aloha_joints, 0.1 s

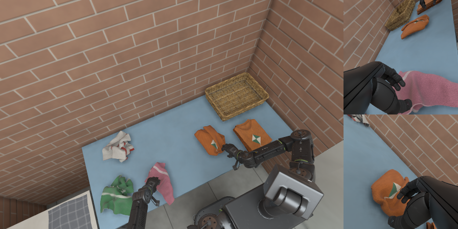R joints 52 55 -98 133 -4 -70 89, 401 -131 87, 20 4 -98, 96 17 21, 35, tips 13 16 105, 18 63 105, 4 63 105, -10 63 102, -23 65 91. L joints 59 94 -85 117 102 -33 -35, 390 356 143, 0 1 -100, -70 71 0, 26, tips 13 -20 104, 18 -58 105, 3 -59 105, -11 -59 102, -24 -60 92. Torso joints 779. Base. Camera 97 298 1328, 50 -16 -85, -42 -91 -7
[1.030, 1.645, -1.476, 2.044, 1.774, -0.578, -0.614, 0.32, 0.013, -0.020, 0.104, 0.018, -0.058, 0.105, 0.003, -0.059, 0.105, -0.011, -0.059, 0.102, -0.024, -0.060, 0.092, 0.910, 0.965, -1.708, 2.330, -0.064, -1.228, 1.547, 0.43, 0.013, 0.016, 0.105, 0.018, 0.063, 0.105, 0.004, 0.063, 0.105, -0.010, 0.063, 0.102, -0.023, 0.065, 0.091, 0.779, 0.000, 0.000, 0.000]

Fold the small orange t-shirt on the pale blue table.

[1.032, 1.631, -1.473, 2.033, 1.766, -0.585, -0.603, 0.33, 0.013, -0.020, 0.104, 0.018, -0.058, 0.105, 0.003, -0.059, 0.105, -0.011, -0.059, 0.102, -0.024, -0.060, 0.092, 0.913, 0.964, -1.706, 2.316, -0.054, -1.214, 1.545, 0.43, 0.013, 0.016, 0.105, 0.018, 0.063, 0.105, 0.003, 0.064, 0.104, -0.010, 0.063, 0.102, -0.023, 0.065, 0.091, 0.779, 0.015, -0.004, -0.001]
